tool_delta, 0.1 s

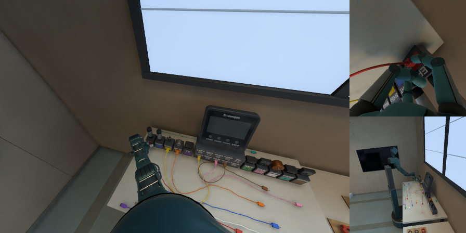R -201 814 479, 19 77 61, 16 -64 75, 25, tips 0 30 106, 15 9 149, -13 8 149. Base. Head -8 45. Camera 848, 0 71 71, 100 0 0

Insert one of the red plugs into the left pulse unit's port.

R501505504499501501485t500500500i480488488m520488488 B500500500
